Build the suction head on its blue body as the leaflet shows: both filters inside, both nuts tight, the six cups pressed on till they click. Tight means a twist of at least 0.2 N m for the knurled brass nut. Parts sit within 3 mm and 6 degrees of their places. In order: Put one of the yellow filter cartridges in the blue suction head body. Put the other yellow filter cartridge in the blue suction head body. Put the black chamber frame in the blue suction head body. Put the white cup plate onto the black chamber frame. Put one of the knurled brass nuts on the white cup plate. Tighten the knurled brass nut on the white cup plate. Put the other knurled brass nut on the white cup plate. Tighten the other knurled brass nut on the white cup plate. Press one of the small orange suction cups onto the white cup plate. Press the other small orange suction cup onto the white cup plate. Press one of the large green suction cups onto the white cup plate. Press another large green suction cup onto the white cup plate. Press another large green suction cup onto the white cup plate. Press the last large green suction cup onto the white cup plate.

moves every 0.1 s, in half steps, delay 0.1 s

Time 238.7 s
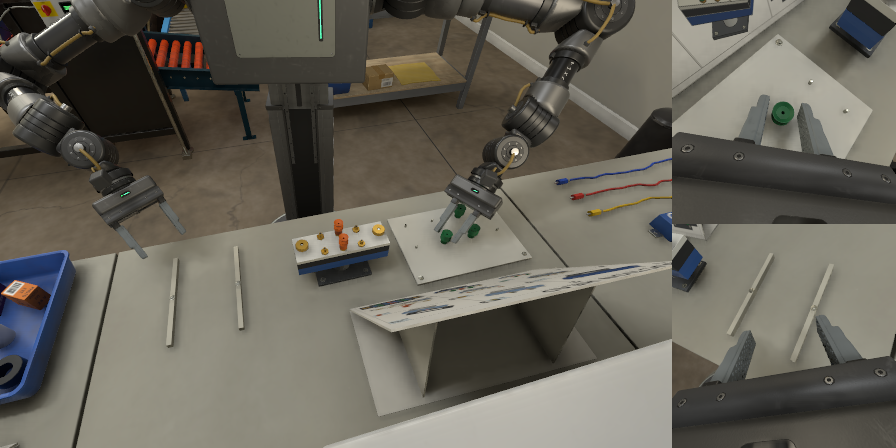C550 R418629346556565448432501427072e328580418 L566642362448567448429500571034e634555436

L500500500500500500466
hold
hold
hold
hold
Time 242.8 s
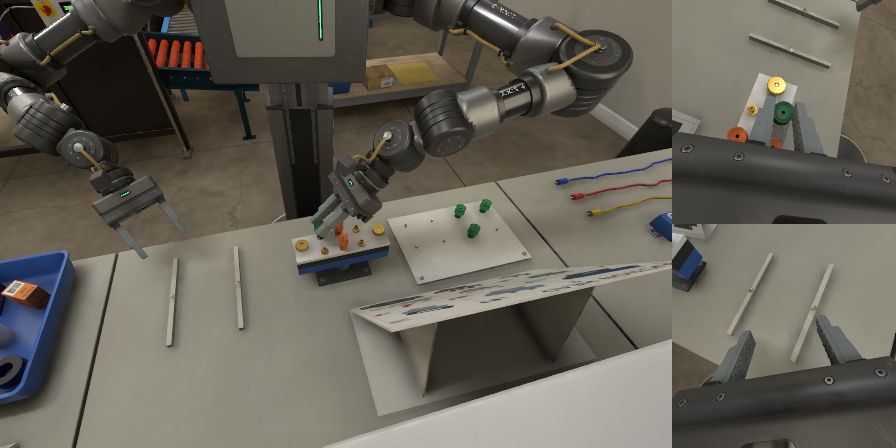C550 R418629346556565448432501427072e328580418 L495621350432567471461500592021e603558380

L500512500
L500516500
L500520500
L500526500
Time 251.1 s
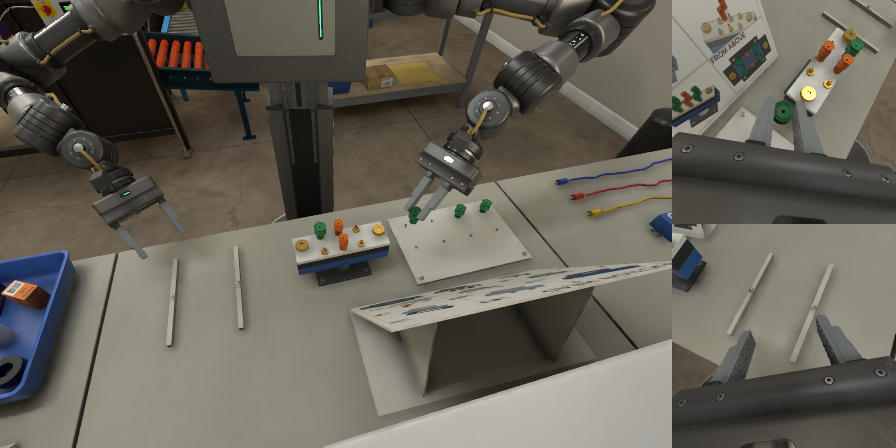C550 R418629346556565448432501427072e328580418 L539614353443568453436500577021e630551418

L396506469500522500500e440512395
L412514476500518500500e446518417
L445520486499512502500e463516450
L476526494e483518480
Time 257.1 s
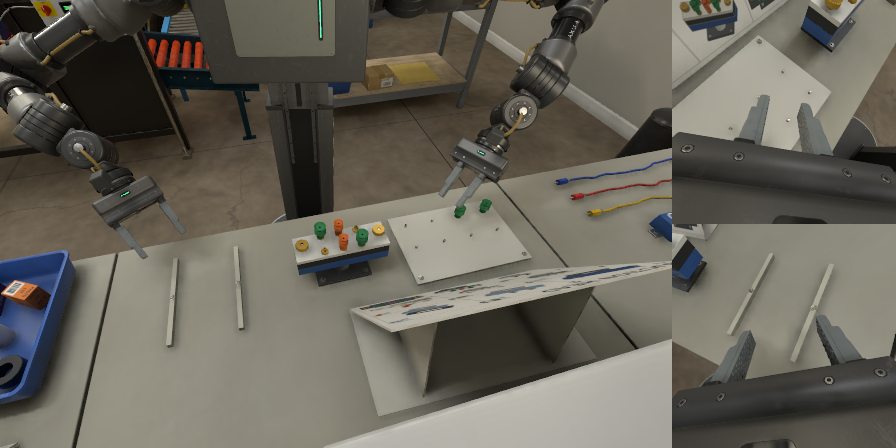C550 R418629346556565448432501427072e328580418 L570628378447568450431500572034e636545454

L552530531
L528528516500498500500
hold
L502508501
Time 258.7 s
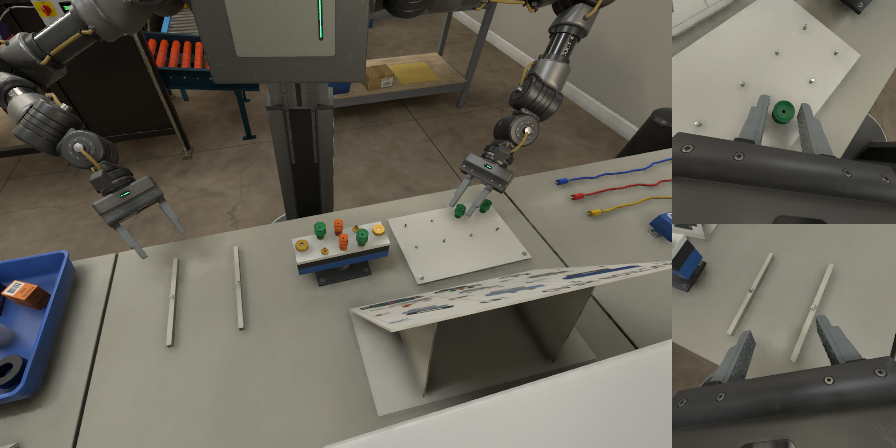C550 R418629346556565448432501427072e328580418 L579642383448568448429500570034e636547454

L500500500498500499466
hold
hold
hold
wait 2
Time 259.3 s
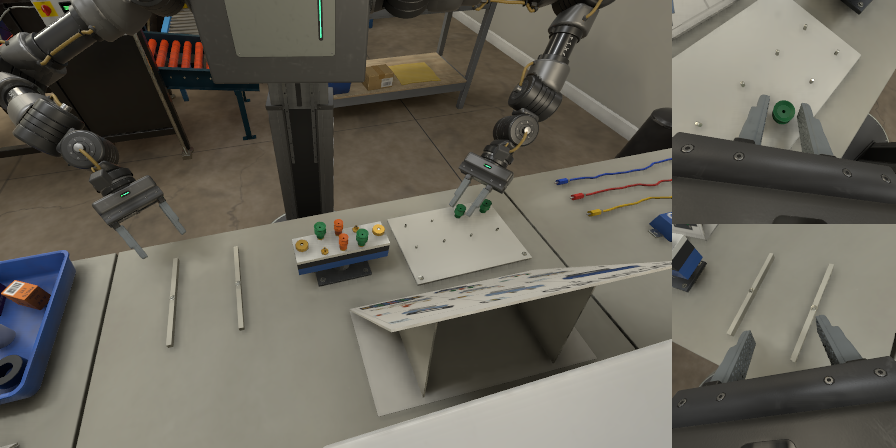C550 R418629346556565448432501427072e328580418 L579642383449568448429501570034e636547454

hold
hold
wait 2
L498482499
L494462498500502500500
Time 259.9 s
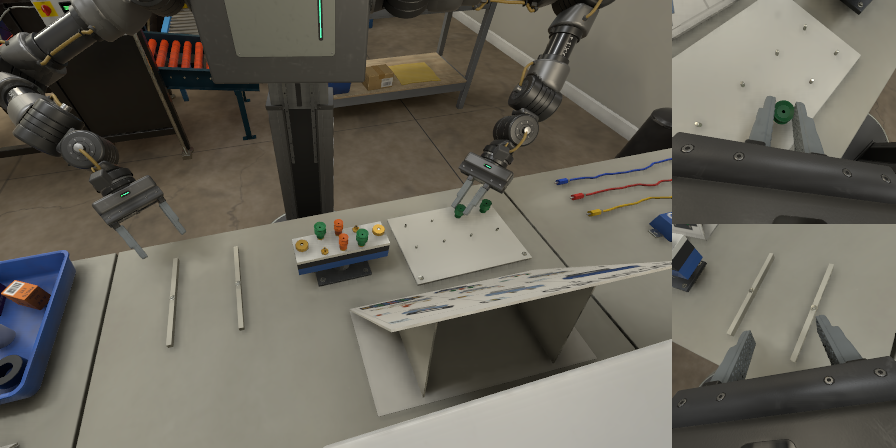C550 R418629346556565448432501427072e328580418 L579642383449568448429500570021e636547454

L471442488500508500500
L442432478502516501500
L418430468502522501500
L409432464500524500500
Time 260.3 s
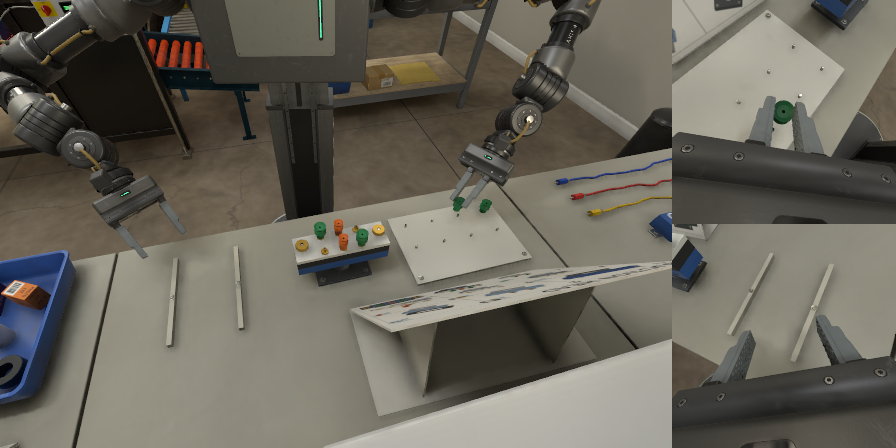C550 R418629346556565448432501427072e328580418 L574633381446568450432500574021e636544457

L405438462500524500500
L402442461500524500500
L398448459500524500500
L397458456500524500500e484516385
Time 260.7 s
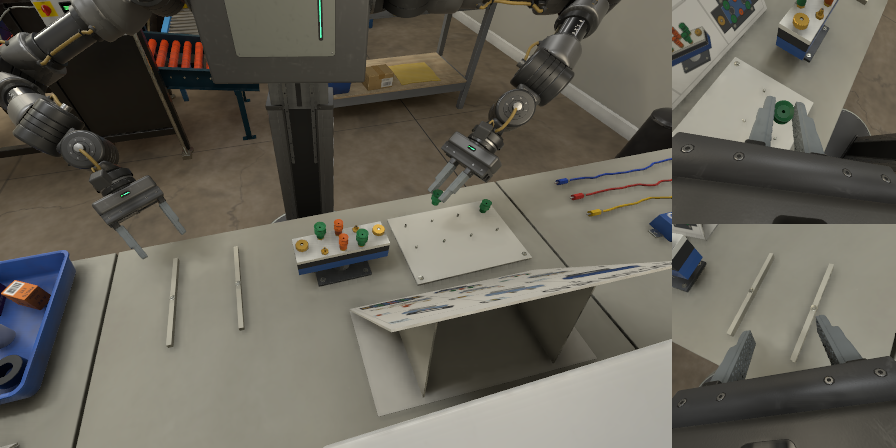C550 R418629346556565448432501427072e328580418 L558622374440568458443500582021e636547445

L395468456500524500500e473514374
L393478455500524500500e463510367
L391488456500524500500e452514367
L391496456500522500500e440514369
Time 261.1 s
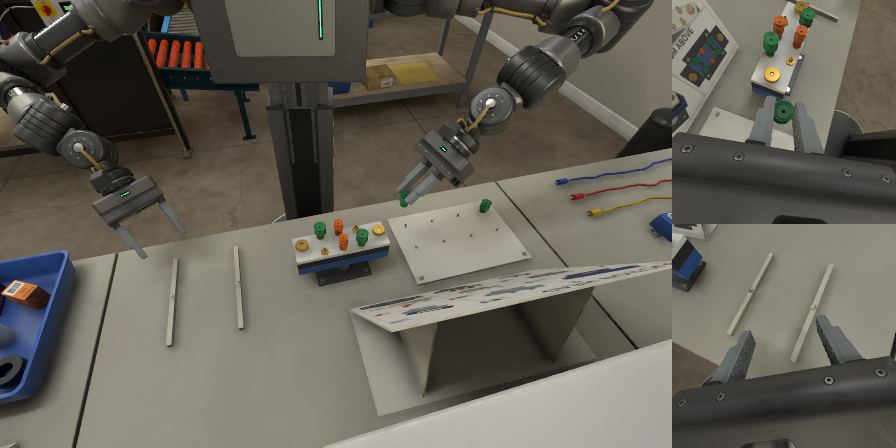C550 R418629345556565448432501427072e328580418 L536614365433568470459500591021e631551421

L400506460500520500500e440516386
L414514466499516502500e441518408
L446522479499510502500
L475524492
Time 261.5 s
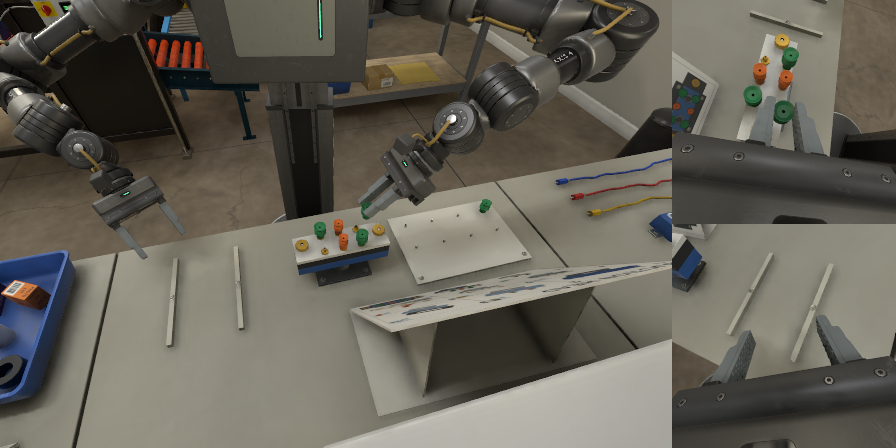C550 R418629345556565448432501427072e328580418 L516615357430568480472500596021e620553398

L496518500500500500500
hold
hold
hold
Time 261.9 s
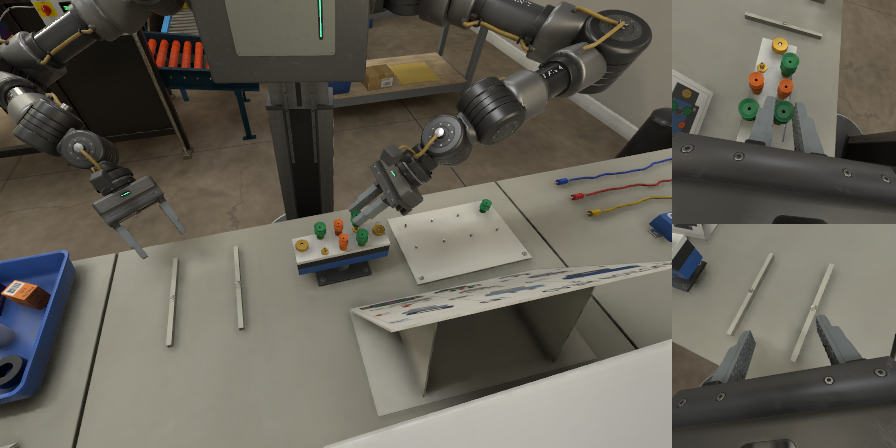C550 R418629346556565448432501427072e328580418 L513618356429568481474500597021e617556395

hold
L503502499
L503504499
L501508498
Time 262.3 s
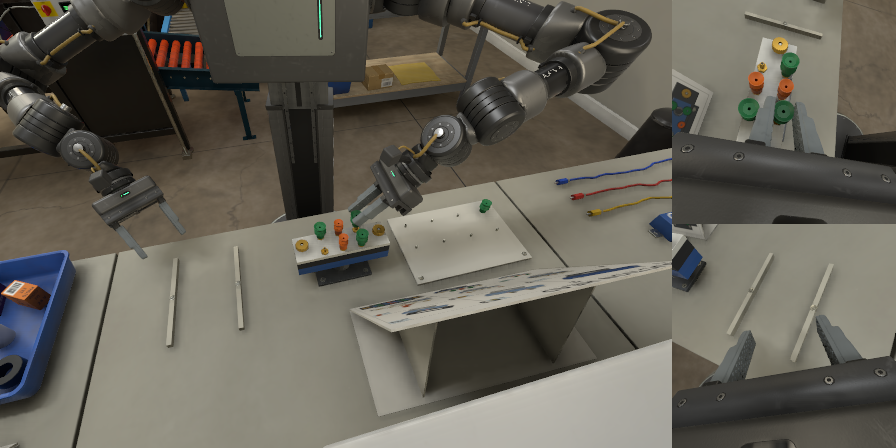C550 R418629346556565448432501427072e328580418 L513618355429568481474500597021e617556395

L500510500
L500512500
L500512500
L500514500
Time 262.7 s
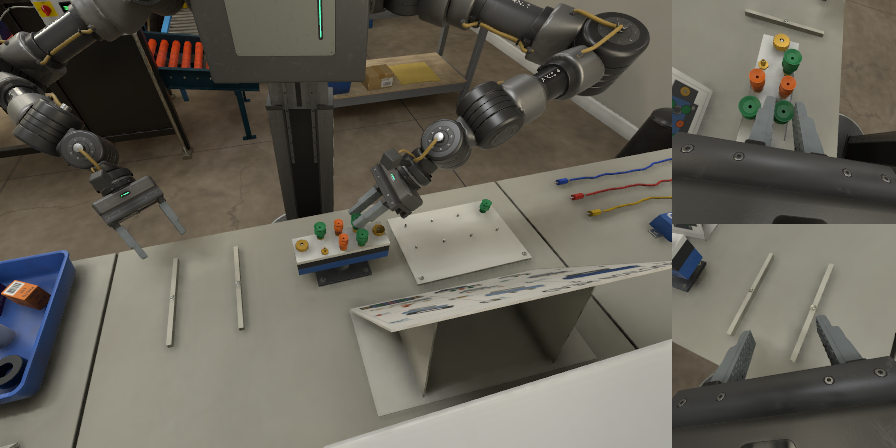C550 R418629345556565448432501427072e328580418 L513620355429568481474500597021e617557395

L500514500
L500514500
L501518498
L501524498
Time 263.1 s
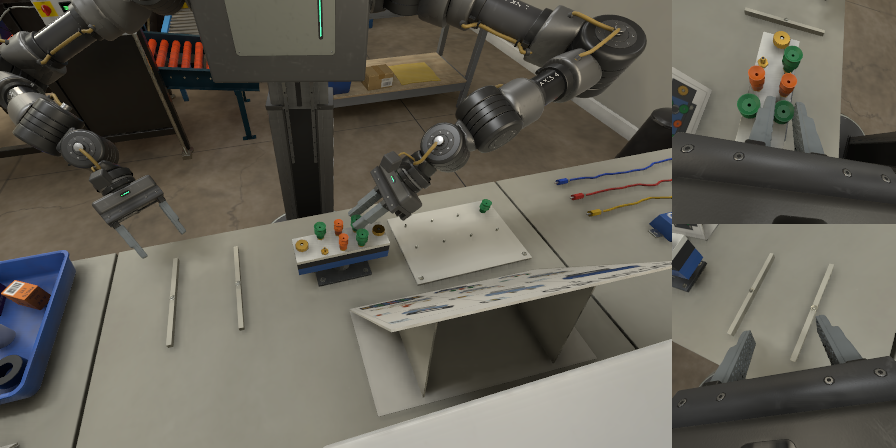C550 R418629346556564448432501427072e328579418 L513621355429567481474500597021e617558396

L501528498
L501532498
L501502498501500498500
hold
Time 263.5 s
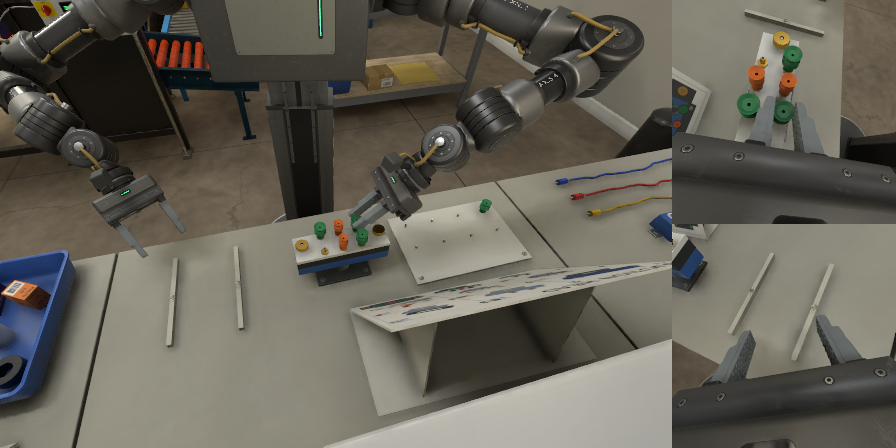C550 R418628346556564448432500427072e328579418 L513621355428566480474501597021e617559396

hold
hold
hold
hold
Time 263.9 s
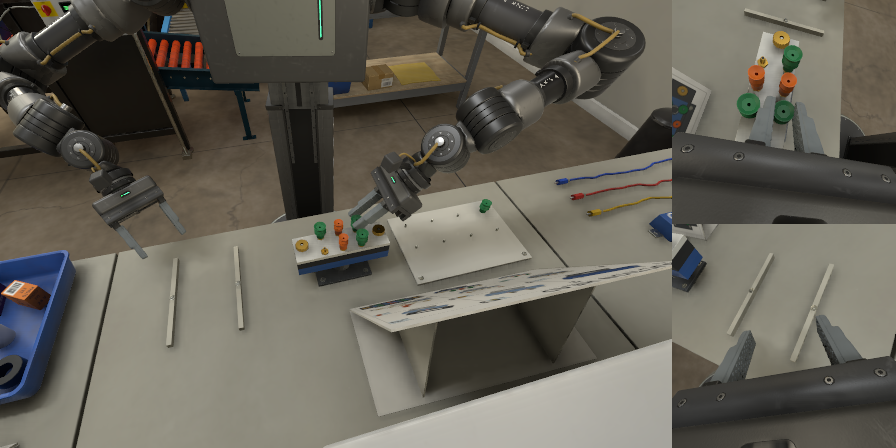C550 R418629346556565448432501427072e328580418 L513621355428567480474500597021e617559396

L501498498502498496500
L501496498
hold
hold
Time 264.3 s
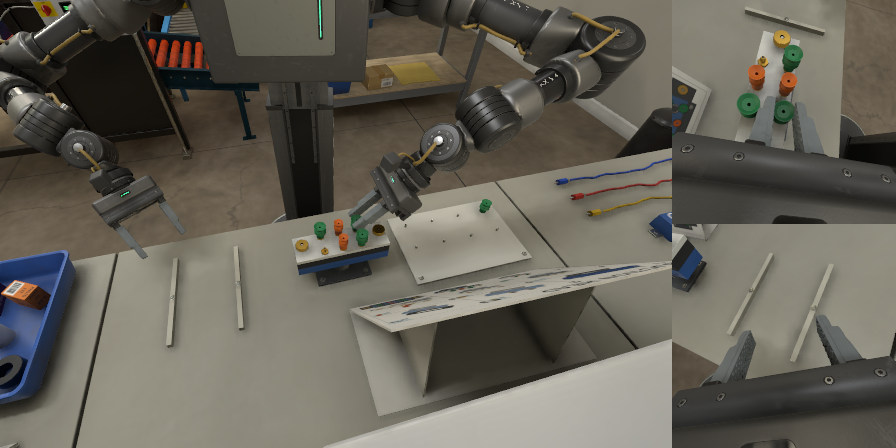C550 R418629346556565448432501427072e328580418 L513621355429568480473500596021e617558396

hold
L500500500
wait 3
L500500500500500500510
L500498500500500500505
L501498498
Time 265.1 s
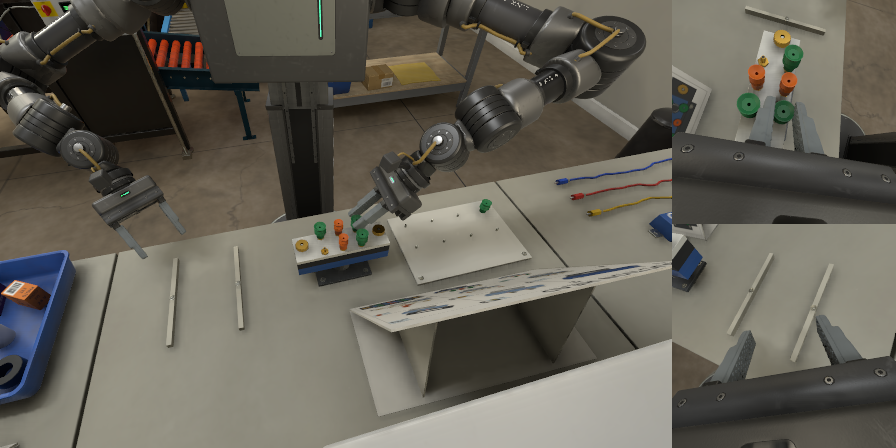C550 R418629346556565448432501427072e328579418 L513621355429568480473500596022e617558396

hold
hold
hold
L504482502
L511468505500498500508
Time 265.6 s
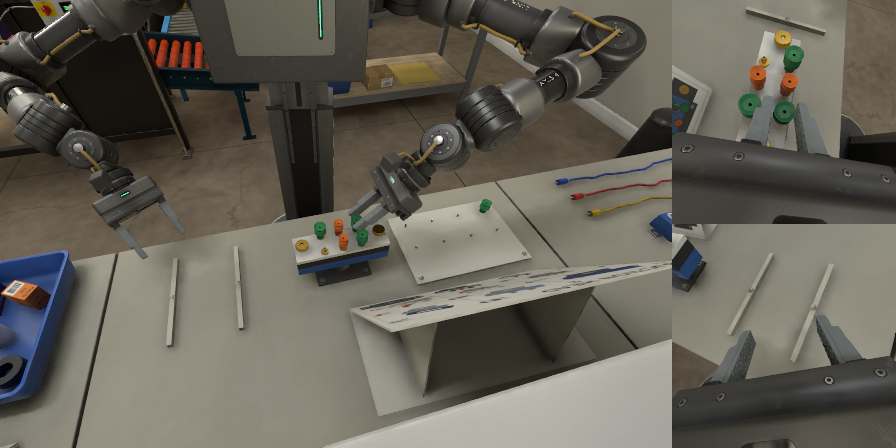C550 R418629346556565448432501427072e328579418 L513621355429568480473500596026e617558396

L541470517500492500500
L573488528500484500500
L593504537500474500500
L599512538500466500500
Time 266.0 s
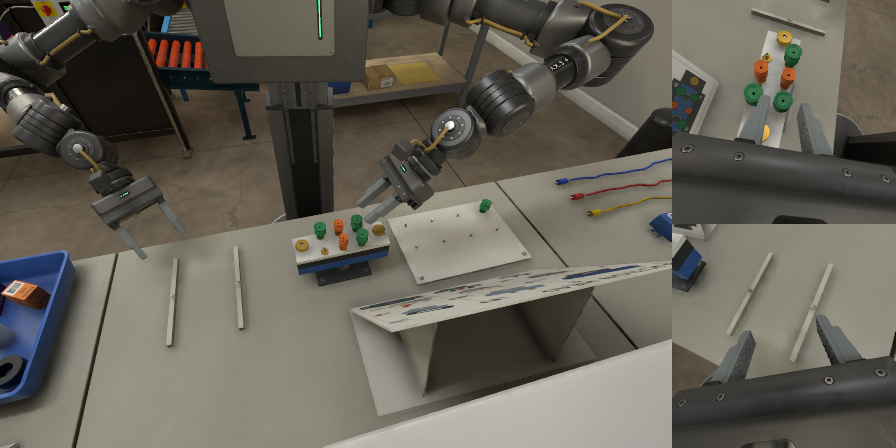C550 R418629345556565448432501427072e328579418 L520617358431568477468500595034e622555403

L603516539500462500500
L609518540500460500500
L610520542500462500500
L616522545500464500500
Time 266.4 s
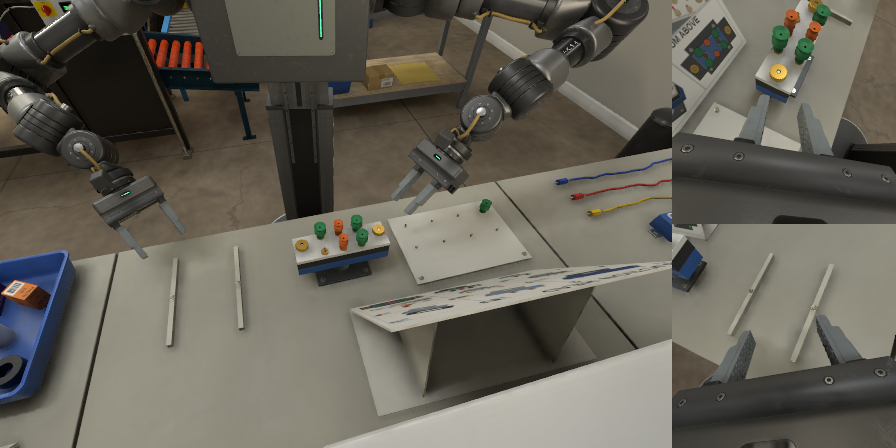C550 R418629345556565448432501427072e328579418 L540619365438568461447500585034e632553427

L616522545500466500500
L617522543500466500500
L614522544500466500500e502458603
L614522544500464500500e497462594
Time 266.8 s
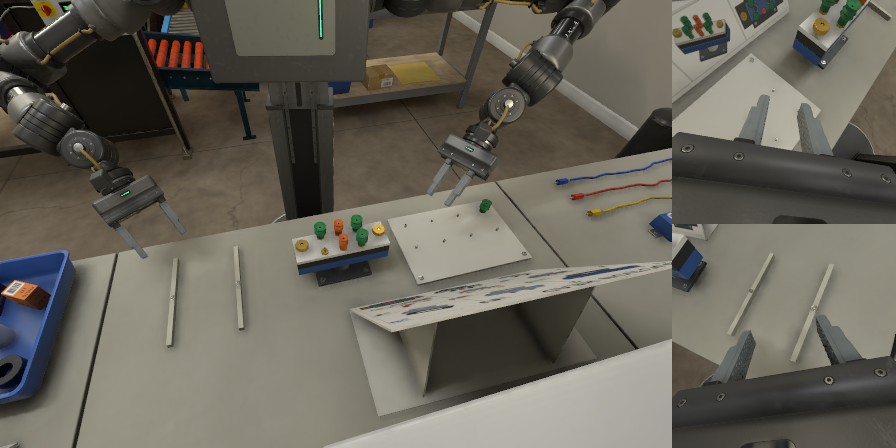C550 R418629346556565448432501427072e328579418 L562623374449568447428500570034e636546450

L610522542500460500500
L606522538500460500500
L597526537500468500500
L586528532500476500500
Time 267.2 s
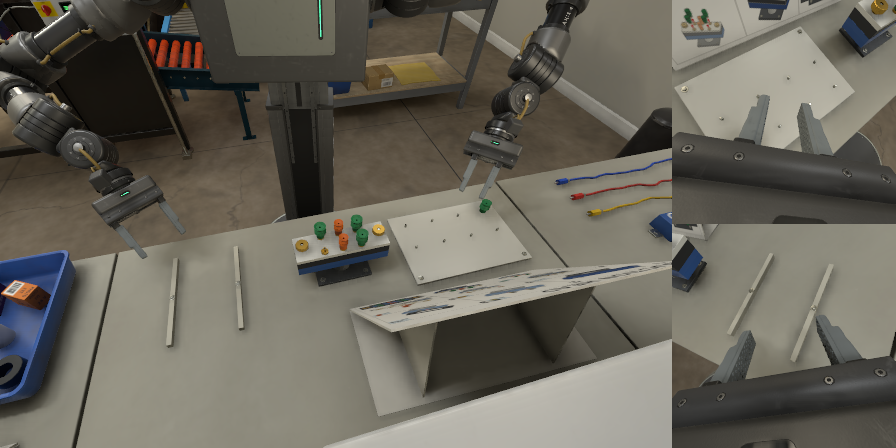C550 R418629346556565448432501427072e328579418 L584628382464568436413500549034e635539466

L562530524500486500500
L535528515500492500500
L515518506
L504508502
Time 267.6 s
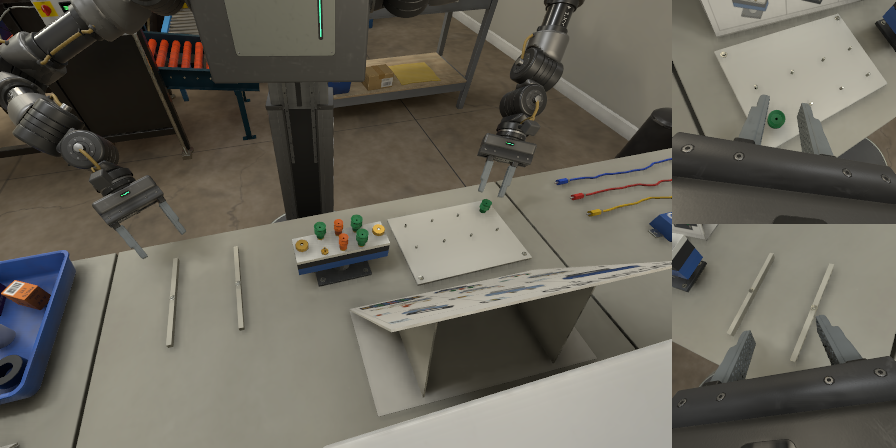C550 R418629346556565448432501427072e328580418 L597633387471568432408500539034e634537470

hold
hold
hold
L498512499
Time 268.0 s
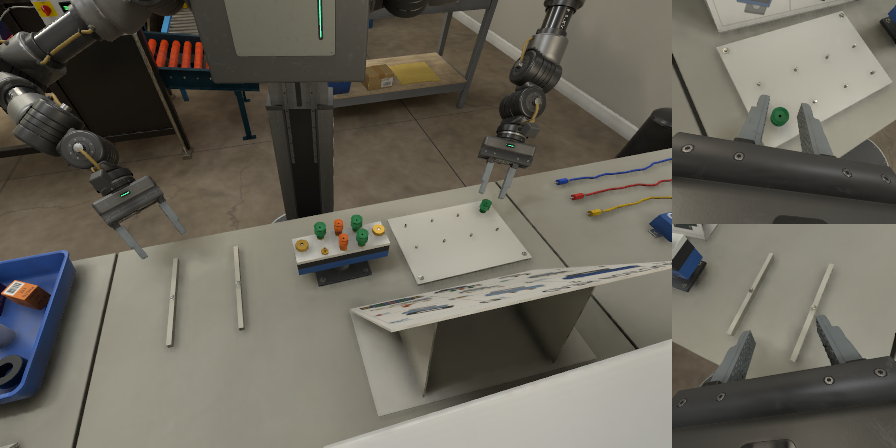C550 R418629346556565448432501427072e328580418 L597634387472568432408500538034e634537469

L497524497
L497534497
L499536497
L500530500
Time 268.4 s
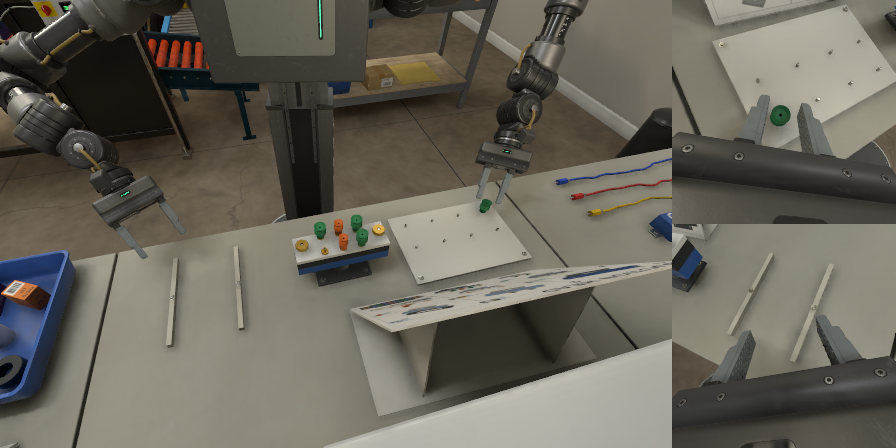C550 R418629346556565448432501427072e328580418 L597639387471568432408499539034e635539466

L500520500
hold
L500504500
hold
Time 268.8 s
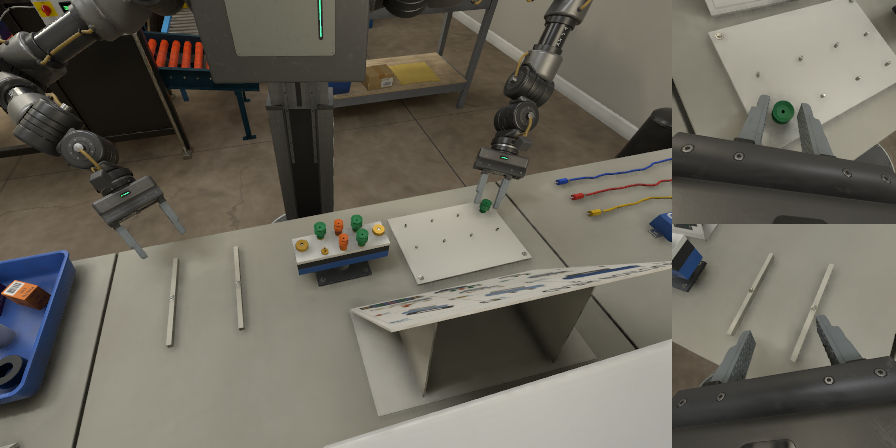C550 R418629346556565448432501427072e328580418 L597642387471568432408500539034e635542462

L500500500500500500466
hold
hold
hold
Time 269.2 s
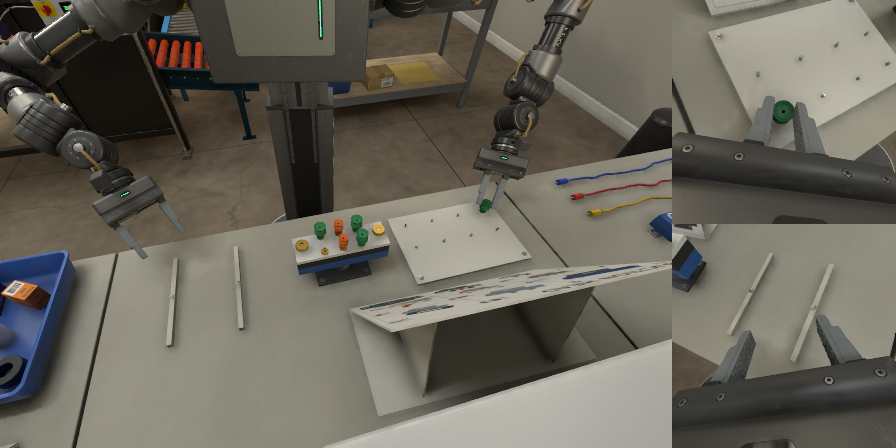C550 R418629346556565448432501427072e328580418 L597642387471568432408500539022e635542462

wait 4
L498482499
L493462497500502500500e495484533
L471446488500508500500e494484534
L447444477500516500500
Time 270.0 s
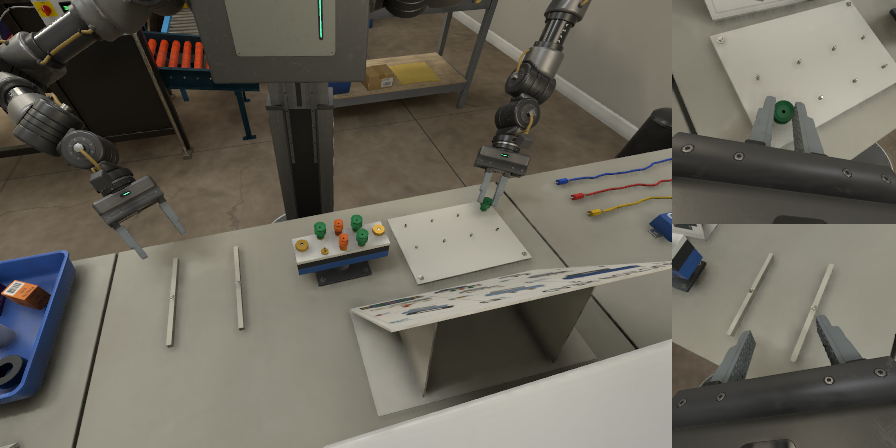C550 R418629345556565448432501427072e328580418 L596639386471568432408500539021e635540465

L436452473500528500500
L437460474500538500500
L439464474500542500500
L435462475500542500500
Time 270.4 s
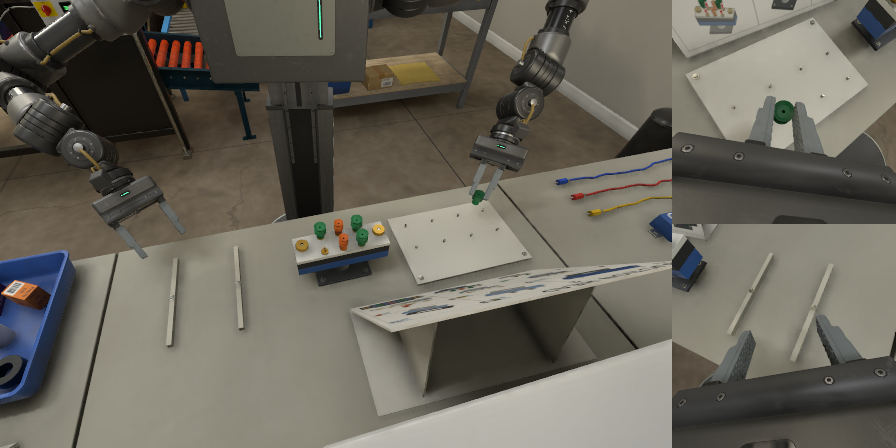C550 R418629346556565448432501427072e328580418 L586630382461568438415500553021e635539466

L429458472500542500500
L422456469500542500500
L418456468500542500500
L416458467500542500500
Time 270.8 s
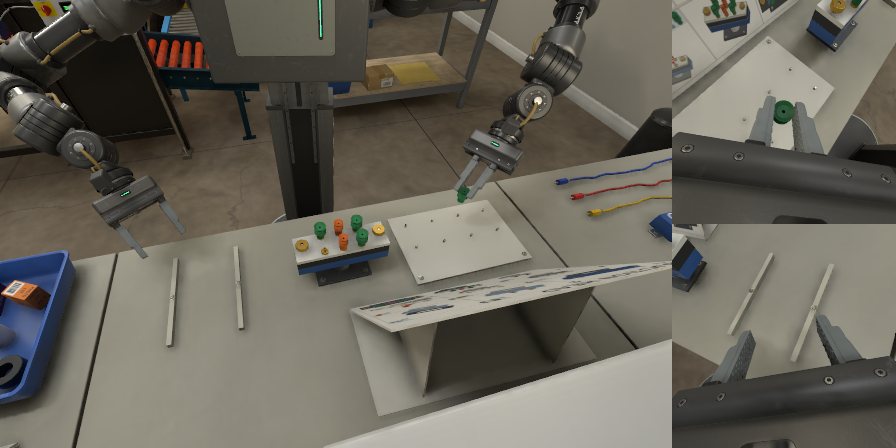C550 R418629346556565448432501427072e328580418 L572622377445568451434500575021e636542458

L416460467502542501500
L414464466502542501500
L417468465500542500500
L415470464500538500500e479516389
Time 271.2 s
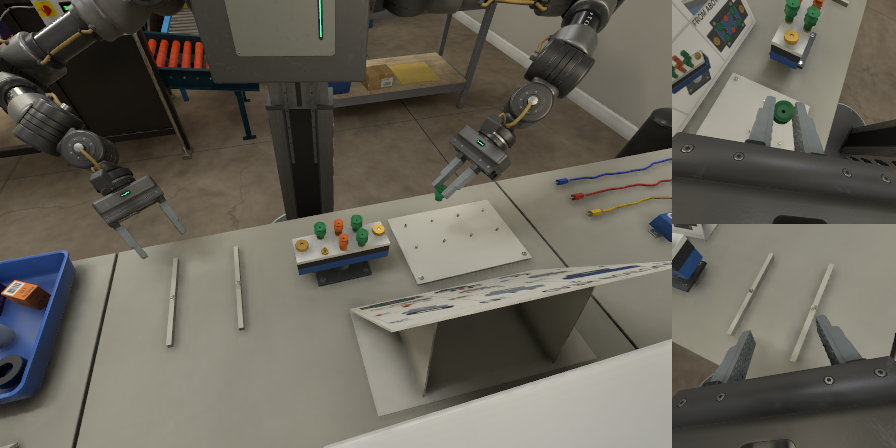C550 R418629346556565448432501427072e328580418 L556614370434568469457500590021e636547441

L409472459500526500500e472514386
L400476454e464512385
L394482449e457512386
L391484445
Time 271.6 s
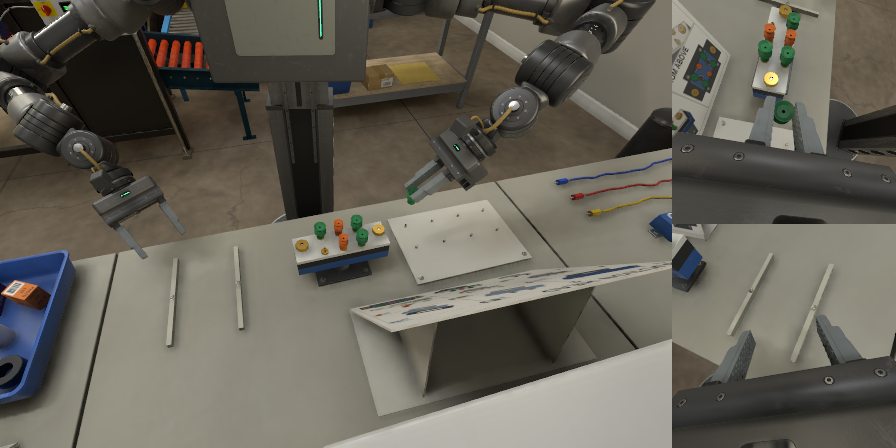C550 R418629345556565448432501427072e328579418 L538609362429568482475500597021e631550420

L393492444
L393498444
L393508446
L394516447
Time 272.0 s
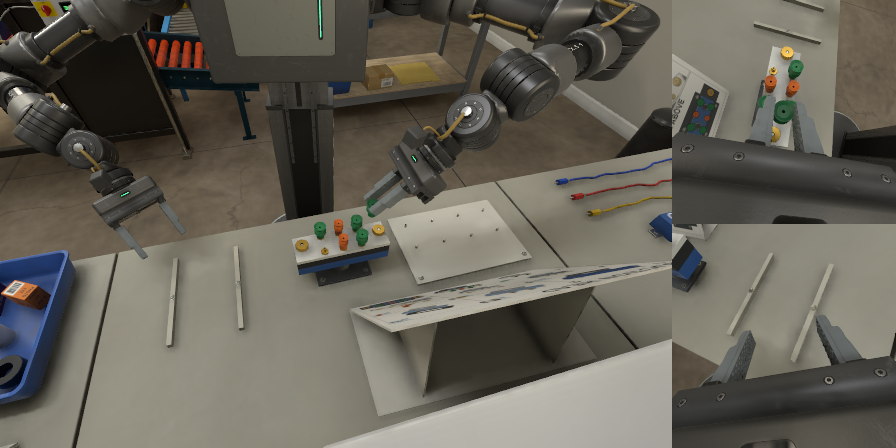C550 R418629346556565448432501427072e328580418 L518607352429568482475499597021e619553397

L408532455
L429544463
L460546481e462526471
L486538492
